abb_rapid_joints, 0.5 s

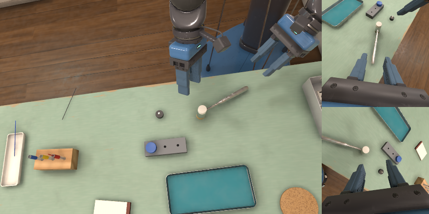R joints -22 7 97 3 -73 109, 550 -15 1000, 45 24 -86, 89 -1 47, 50. L joints -6 -27 117 21 -47 149, 405 120 975, 64 -34 -69, -48 -88 -1, 40. Torso joints 845. Camera 762 140 1572, -20 -30 -93, -53 84 -16
T_ROB_R: MoveAbsJ [-21.9,6.8,96.8,3.0,-72.9,109.1], vmax, fine, tool0;
T_ROB_R: g_MoveTo 50.4;
T_ROB_L: MoveAbsJ [-6.4,-27.3,116.7,21.1,-47.2,149.3], vmax, fine, tool0;
T_ROB_L: g_MoveTo 39.8;
Set_torso [845.0];

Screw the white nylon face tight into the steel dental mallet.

Stop;
